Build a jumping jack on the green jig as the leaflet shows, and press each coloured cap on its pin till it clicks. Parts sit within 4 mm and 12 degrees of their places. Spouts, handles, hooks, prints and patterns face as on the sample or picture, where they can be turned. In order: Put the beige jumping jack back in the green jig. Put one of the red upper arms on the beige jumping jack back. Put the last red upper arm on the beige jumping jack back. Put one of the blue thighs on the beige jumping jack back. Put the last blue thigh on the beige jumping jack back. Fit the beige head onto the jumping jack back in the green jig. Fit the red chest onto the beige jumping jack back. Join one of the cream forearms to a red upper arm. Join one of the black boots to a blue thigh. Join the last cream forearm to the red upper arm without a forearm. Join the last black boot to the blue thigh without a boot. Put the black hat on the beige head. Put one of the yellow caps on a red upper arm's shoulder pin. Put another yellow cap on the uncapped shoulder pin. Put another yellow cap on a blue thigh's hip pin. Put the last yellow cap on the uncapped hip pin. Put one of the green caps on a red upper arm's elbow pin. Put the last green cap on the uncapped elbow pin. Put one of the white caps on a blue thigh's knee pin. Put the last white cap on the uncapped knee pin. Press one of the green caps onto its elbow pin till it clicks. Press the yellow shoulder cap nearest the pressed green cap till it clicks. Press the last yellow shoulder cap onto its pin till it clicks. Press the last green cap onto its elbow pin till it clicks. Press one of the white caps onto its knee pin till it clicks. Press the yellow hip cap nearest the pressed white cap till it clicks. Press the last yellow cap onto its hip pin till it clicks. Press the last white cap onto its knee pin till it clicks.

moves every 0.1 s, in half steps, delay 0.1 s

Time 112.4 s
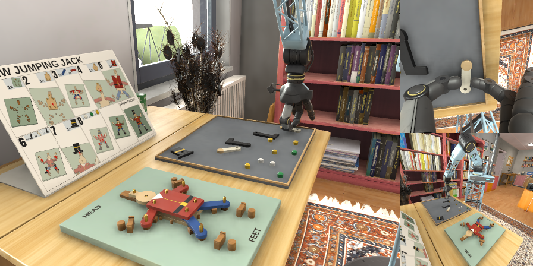C521 R585601529502600502563497578015t500480658i530623659m500518660r470625657e553450455

Rt500500499m500498499r500499501
Ri500500499m500498498r500496503
Ri500499501r500495504
Rr500495504
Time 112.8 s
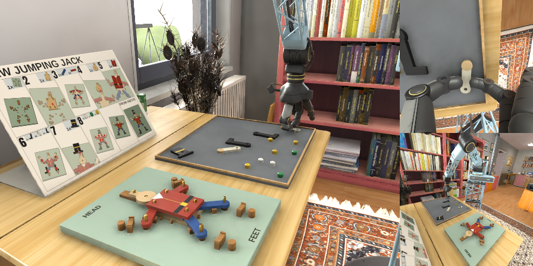C521 R585601529502600502563497578013t500481658i530621661m500516660r470622659e553450455

R502500501i500501499r500497503
R502492501
R498478499e511470478
R490458490i500499501r500498501
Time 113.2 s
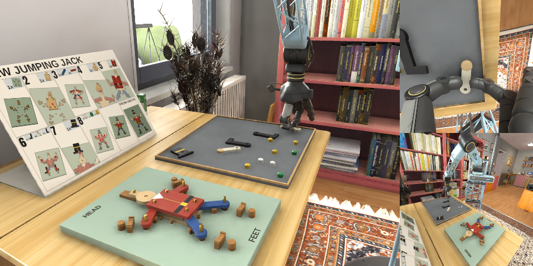C521 R586600530502600502563497578013t500480658i530621661m500516660r470619662e553449455

R480444476500502500500i500497502
R457450450500506500500i500498501
R431466424500508500500e531450397
R412480406500508500500i500499501m500499500e530466382
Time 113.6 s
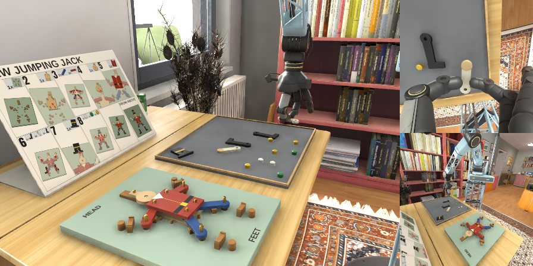C521 R579589523502600502565497576013t500480658i530618662m500516660r470617663e557440446

R407488399500508500500e530474382
R407490397500508500500e534478390
R405492396499508502500e537484393
R402492393499508502500m500498499e539490397
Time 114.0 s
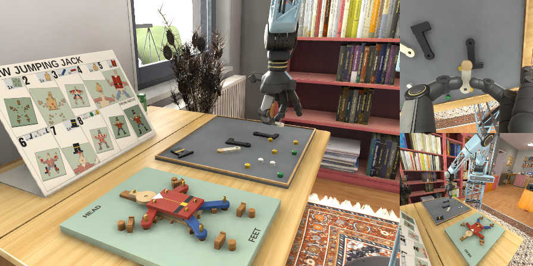C521 R560586503502600502569497572013t500480657i530617663m500516660r470617663e562436423

R403494394499510502500e538494405
R403494394499510502500e538498412
R403494394499510502500e537502421
R403492394499508502500e535508424
